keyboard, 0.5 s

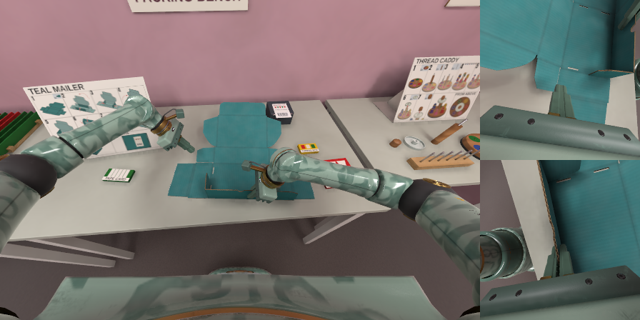R 40 530 245, -40 91 2, 3 -1 100, 3. L -194 481 415, 53 85 -2, -3 0 -100, 0. Base. Head 0 53. Camera 1375, 0 80 60, 100 0 0

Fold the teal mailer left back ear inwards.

R> x3 L> a16 f71 w41 l2
